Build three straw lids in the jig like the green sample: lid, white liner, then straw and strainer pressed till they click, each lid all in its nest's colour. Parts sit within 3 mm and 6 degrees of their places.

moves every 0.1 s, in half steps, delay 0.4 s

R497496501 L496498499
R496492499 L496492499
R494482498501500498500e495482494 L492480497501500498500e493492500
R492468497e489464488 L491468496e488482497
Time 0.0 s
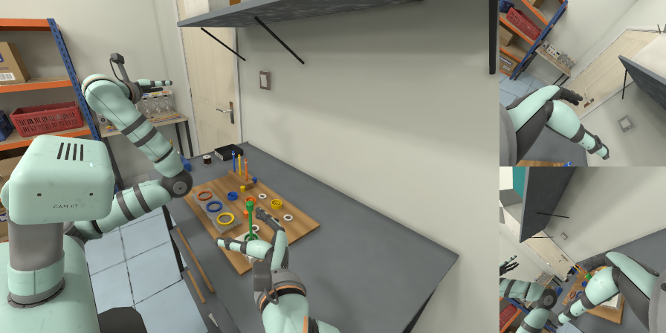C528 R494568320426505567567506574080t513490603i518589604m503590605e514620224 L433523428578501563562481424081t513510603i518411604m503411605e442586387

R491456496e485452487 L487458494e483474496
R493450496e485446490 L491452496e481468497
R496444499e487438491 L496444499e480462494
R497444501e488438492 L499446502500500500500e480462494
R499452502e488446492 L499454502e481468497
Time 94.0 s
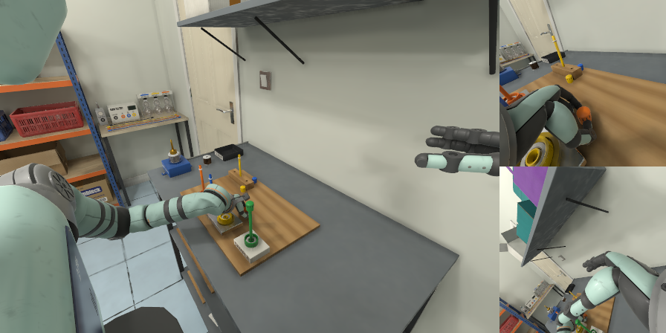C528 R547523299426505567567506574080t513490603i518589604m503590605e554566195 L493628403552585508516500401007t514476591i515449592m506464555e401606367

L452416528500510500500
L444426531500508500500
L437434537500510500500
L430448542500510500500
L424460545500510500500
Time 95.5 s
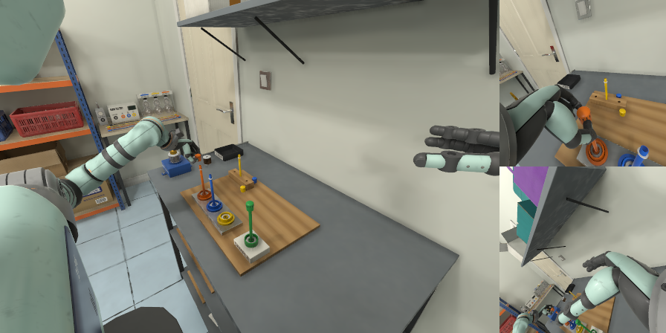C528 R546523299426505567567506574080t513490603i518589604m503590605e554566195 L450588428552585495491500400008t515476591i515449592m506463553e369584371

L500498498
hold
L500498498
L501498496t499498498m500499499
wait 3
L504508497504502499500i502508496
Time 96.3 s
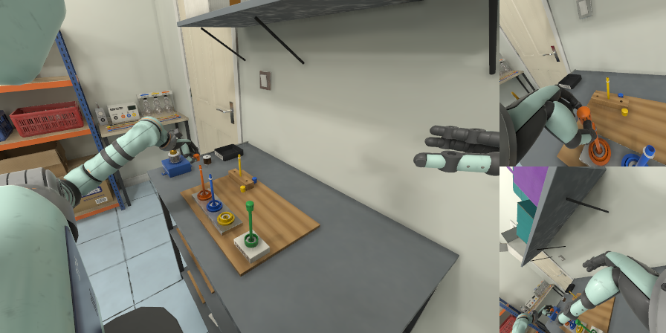C528 R546523299426505567567506574080t513490603i518589604m503590605e554566195 L449589429552585496491500400008t515476591i515449592m506463553e368584370

L508518497508502501500
L506518497508502501500
L503516495
L501514496
L500514498
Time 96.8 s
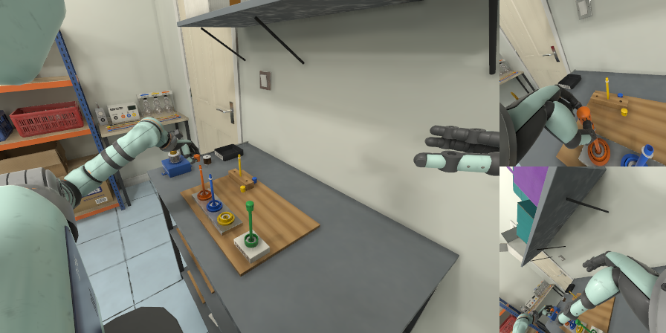C528 R546523299426505567567506574080t513490603i518589604m503590605e554566195 L450590428552585496491501400009t514477590i515449592m505462552e368585370

L498512498
L498508498
L500504498
hold
hold
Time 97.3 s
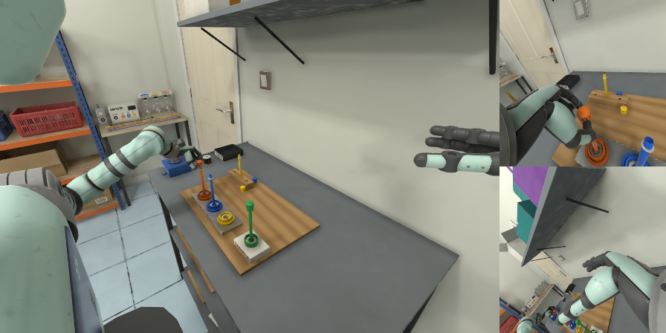C528 R546523299426505567567506574080t513490603i518589604m503590605e554566195 L451595428552585499490505401009t514477590i516449592m505462552e369589367

L498496498t499498499i500506497
L498494498t500499500i500502499
Lt500501500i500499500
Lt500502500
L500496498t500502500i501499500
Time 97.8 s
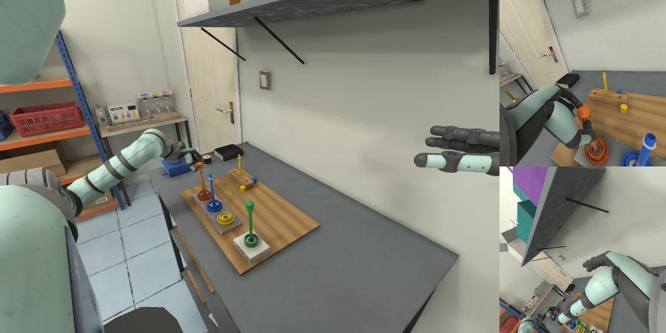C528 R547523299426505567567506574080t513490603i518589604m503590605e554566195 L451597428552585499490505401009t514477590i516449592m505462552e369590367

Lt500503500i500498500
Lt499506501i499493500m500501501
L498490498t499509500i498489499m500501505
L499472494t499505499m500502506
L498458488t500501499m500501506
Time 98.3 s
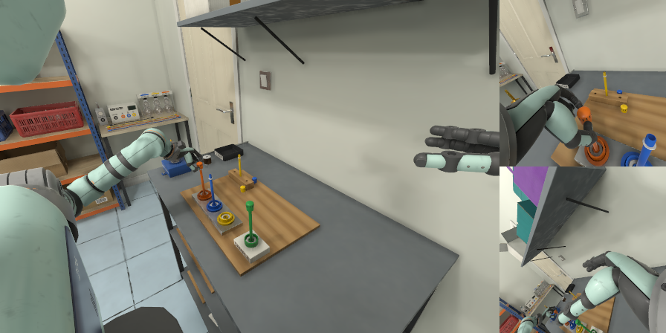C528 R546523299426505567567506574080t513490603i518589604m503590605e554566195 L451596428552585499490505401012t514479591i516447592m505462552e369590367

L498468474494500501500i499498500m500500505
L498486462490500500500e490488502
L497494472492500499500m500500502e493498497
Lm500500501
Lm500500501
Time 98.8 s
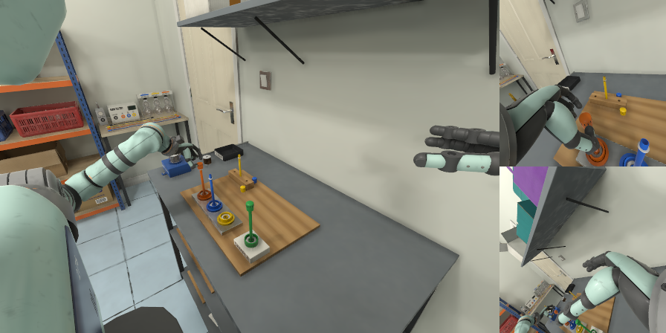C528 R547523299426505567567506574080t513490603i518589604m503590605e554566195 L451591427552585498490504401023t513486590i514436591m505464559e368587368

hold
hold
hold
hold
L498496498
hold
